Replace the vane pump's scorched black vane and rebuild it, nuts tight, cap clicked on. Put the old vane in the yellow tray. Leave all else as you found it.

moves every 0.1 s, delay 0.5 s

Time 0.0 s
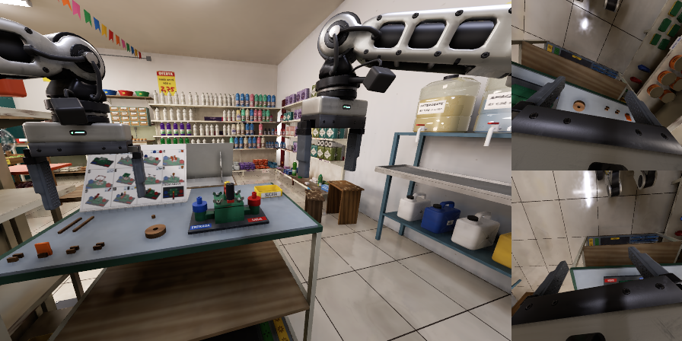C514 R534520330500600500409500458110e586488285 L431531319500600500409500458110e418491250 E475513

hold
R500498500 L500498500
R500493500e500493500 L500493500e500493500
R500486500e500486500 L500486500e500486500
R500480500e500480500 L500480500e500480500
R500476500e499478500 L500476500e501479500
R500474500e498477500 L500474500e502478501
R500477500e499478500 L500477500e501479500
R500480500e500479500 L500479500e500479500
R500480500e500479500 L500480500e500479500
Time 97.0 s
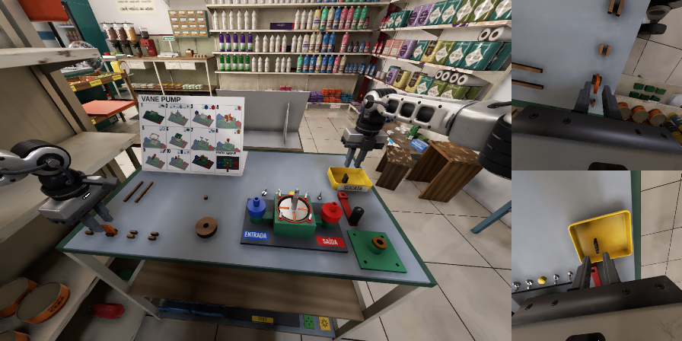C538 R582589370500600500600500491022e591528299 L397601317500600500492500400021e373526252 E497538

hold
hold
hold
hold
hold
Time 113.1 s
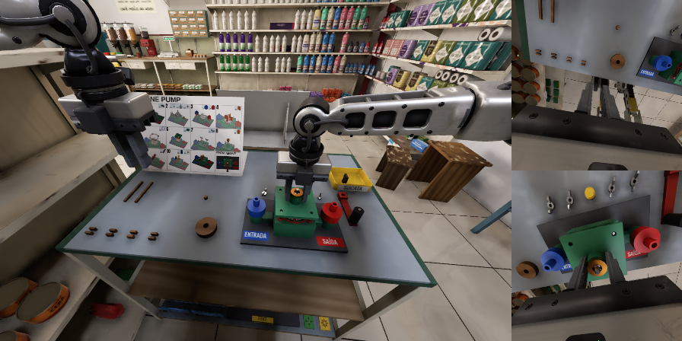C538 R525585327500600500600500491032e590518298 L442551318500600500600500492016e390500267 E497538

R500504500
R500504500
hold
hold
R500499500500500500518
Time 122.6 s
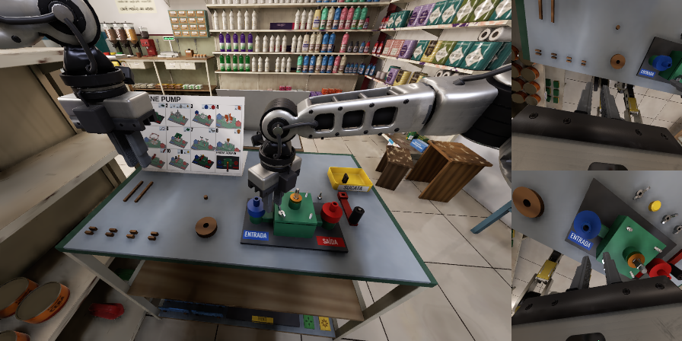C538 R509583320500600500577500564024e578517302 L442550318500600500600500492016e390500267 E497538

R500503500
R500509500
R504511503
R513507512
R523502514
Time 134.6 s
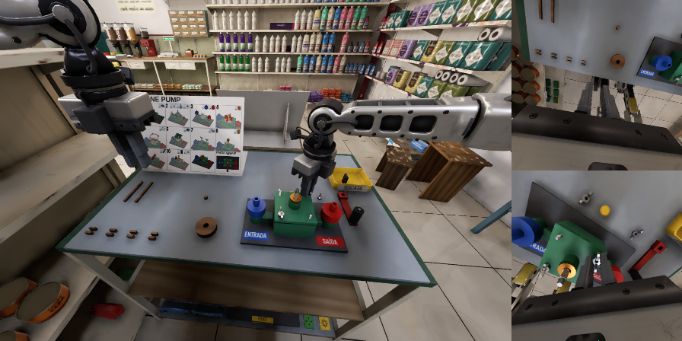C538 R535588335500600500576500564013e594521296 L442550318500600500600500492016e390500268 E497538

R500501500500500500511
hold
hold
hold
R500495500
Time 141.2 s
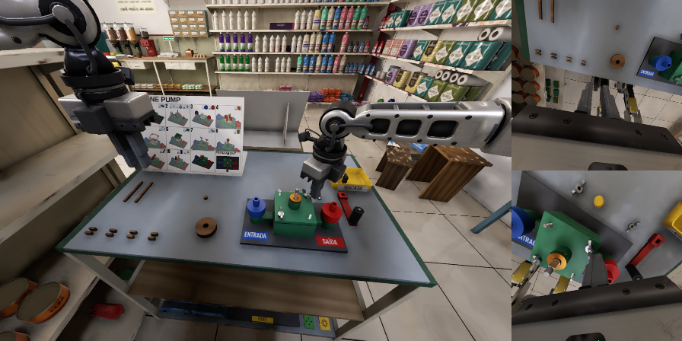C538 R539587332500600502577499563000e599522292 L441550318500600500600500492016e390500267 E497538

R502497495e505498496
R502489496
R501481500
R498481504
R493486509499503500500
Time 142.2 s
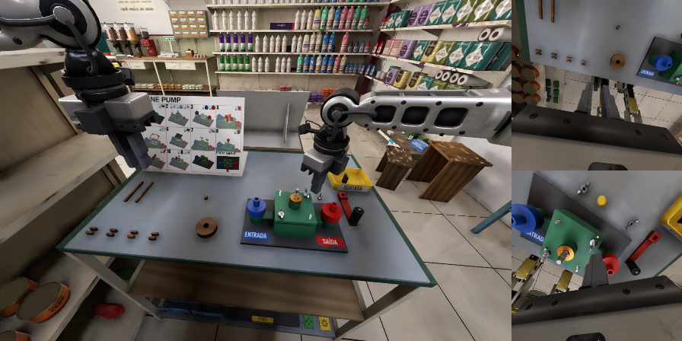C538 R538581332500600500577500564000e599519292 L442551318500600500600500492016e390500268 E497538

R476527527501528500500
R485534518501516500500
R492536511e483516506
R497529505
R499517502
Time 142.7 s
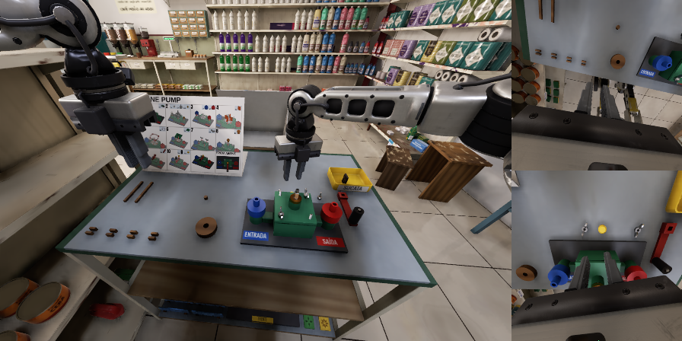C538 R524584348500600499600500509027e582520302 L442551318500600500600500492016e390500268 E497538

R500508500
hold
hold
hold
R500506500
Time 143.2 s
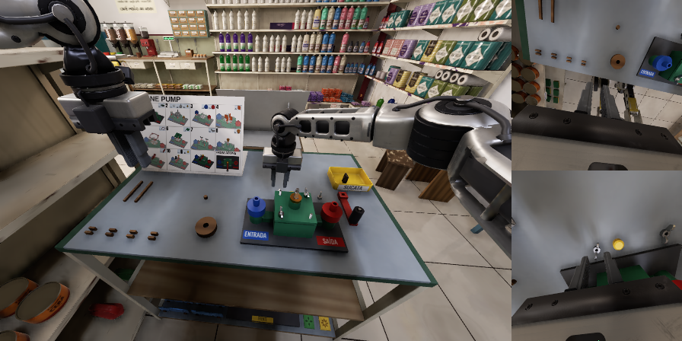C538 R518600355500600500599500489027e569528307 L442550318500600500600500492016e390500268 E497538

R500513500
R500519500
R500520500500499500500
R500515500
R500508500
R500504500
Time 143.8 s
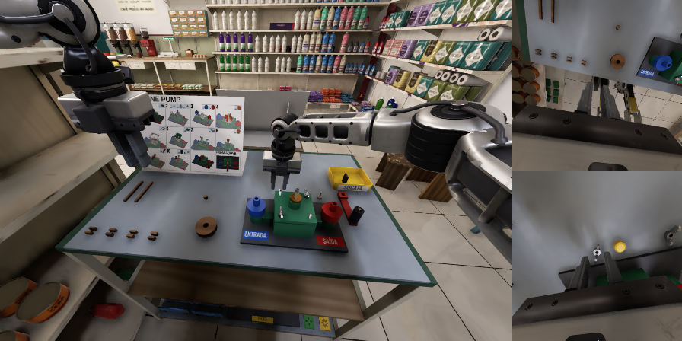C538 R518602355500600500599500489027e569529307 L442550318500600500600500492016e390500268 E497538

hold
R500501500
R500500500500500500473
hold
R500500500
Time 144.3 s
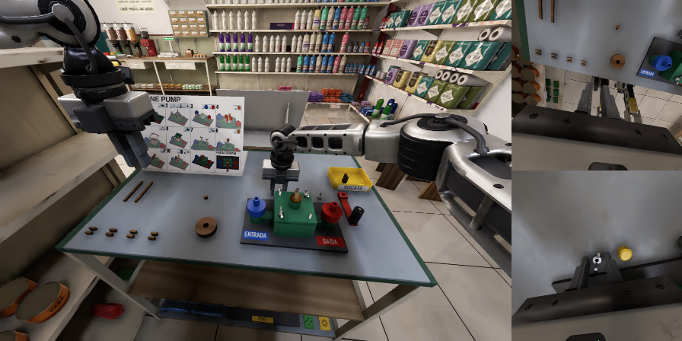C538 R518610355500600500600500490027e568534307 L442550318500600500600500492016e390500268 E497538

hold
hold
hold
R500488499
R500475496500498500500
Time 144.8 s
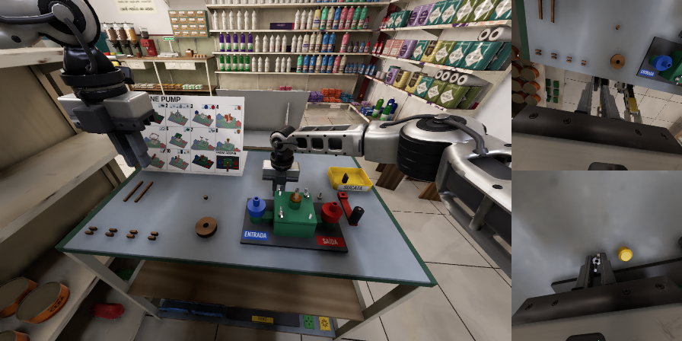C538 R518610355500600500600500490013e568534307 L442550318500600500600500492016e390500268 E497538

R499464490500489500500
R498460483500479500500
R497456476500469500500
R497457471499462500500
R498465473499462500500
R498476478499467500500
R498490484500478500500
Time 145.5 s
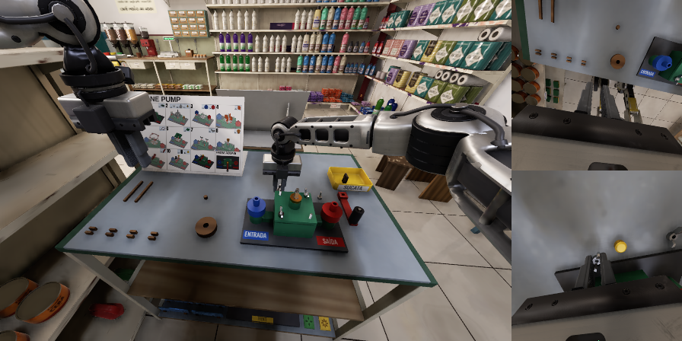C538 R518601353500600500600500497013e570529307 L442550318500600500600500492016e390500268 E497538

R499502487500488500500
R500510492
R500512497
R499508500
R499503500500500500500
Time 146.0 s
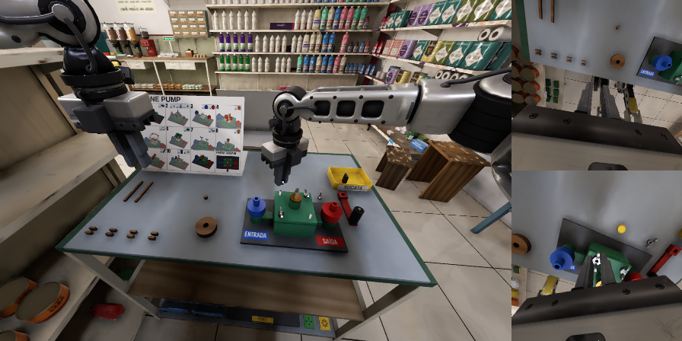C538 R517582340500600500583500555013e578519303 L442550318500600500600500492016e390500268 E497538

R500500500
hold
hold
R500500501
R500501501
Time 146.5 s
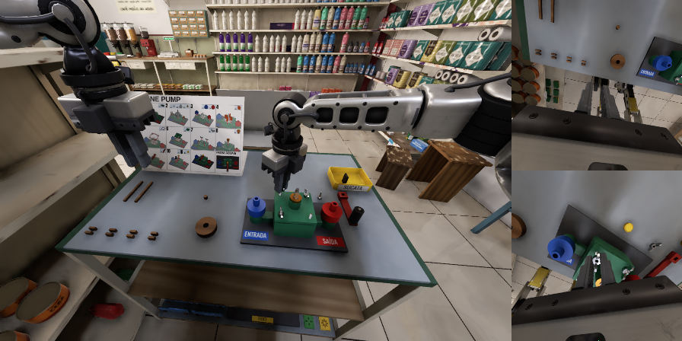C538 R516585337500600500577500564013e579520303 L442550318500600500600500492016e390500268 E497538

R500503500
R500505500500499500500
R500506500
R500506500
R500506500
R500506500
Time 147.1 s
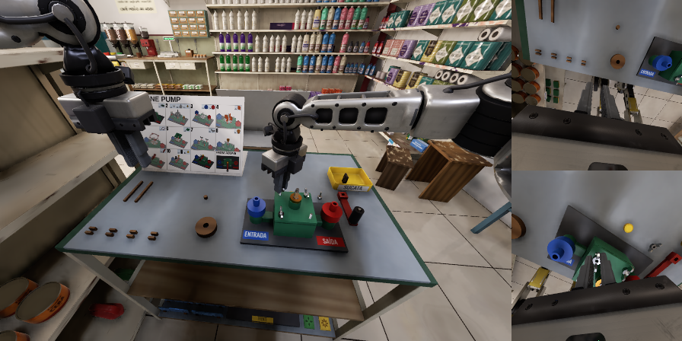C538 R516585337500600500577500564013e579520303 L442550318500600500600500492016e390500268 E497538

R500504500
hold
hold
R500501500500500500511
hold
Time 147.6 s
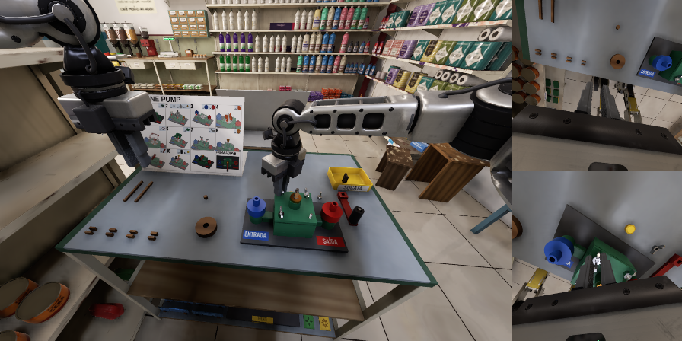C538 R517589337500600500576500565013e579522303 L442550318500600500600500492016e390500268 E497538

hold
hold
R500495500
R500484500
R496479501e496486499
R485486503
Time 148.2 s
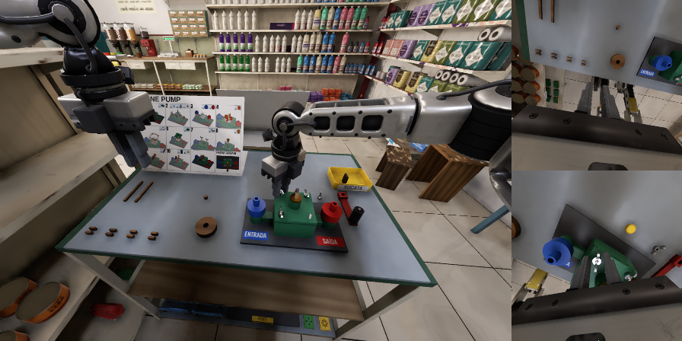C538 R517589337500600500576500565024e579522303 L442550318500600500600500492016e390500268 E497538

R479496504500501500500
R486501503
hold
hold
R500500499500500500476
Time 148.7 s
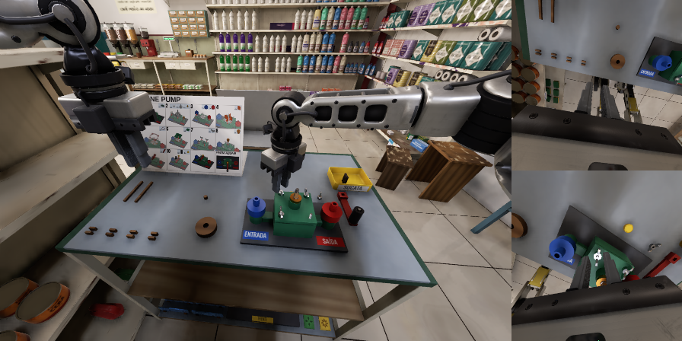C538 R514583338500600500576500565024e577519304 L442550318500600500600500492016e390500268 E497538

hold
hold
hold
R500502500
R500508501
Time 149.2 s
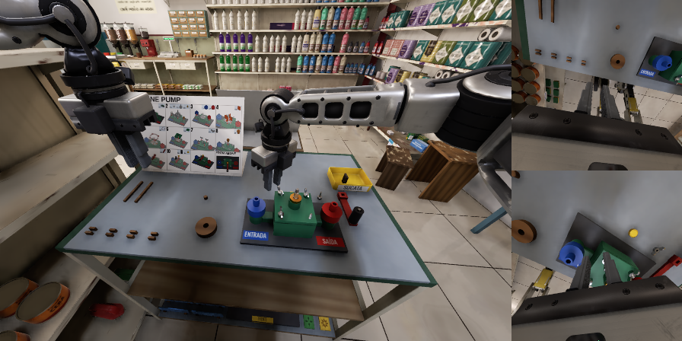C538 R510583338500600500577500564022e573519304 L442550318500600500600500492016e390500268 E497538

R504511504
R514507512
R523502513
R529501502
R525501487
R512500475
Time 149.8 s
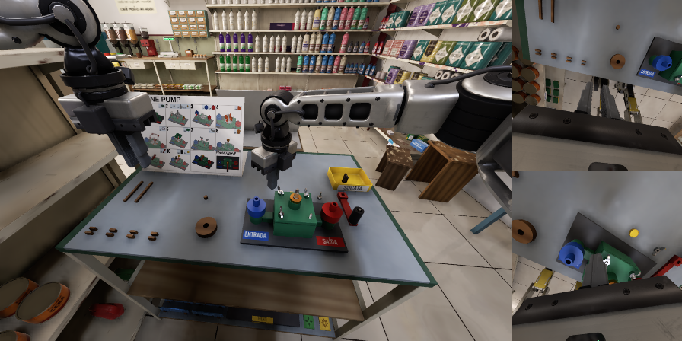C538 R510584338500600500577500564000e573519305 L442550318500600500600500492016e390500268 E497538

R494500472
R478500482
R471500496
R475500514
R488500525
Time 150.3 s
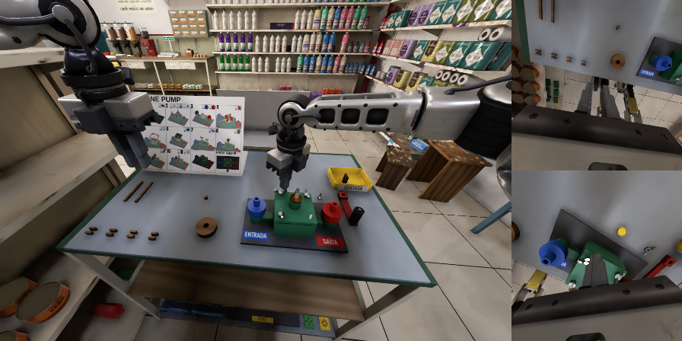C538 R521587338500600500577500564000e583520301 L442550318500600500600500492016e390500267 E497538

R506500528
R521500518
R529500503
R525500486
R511500474
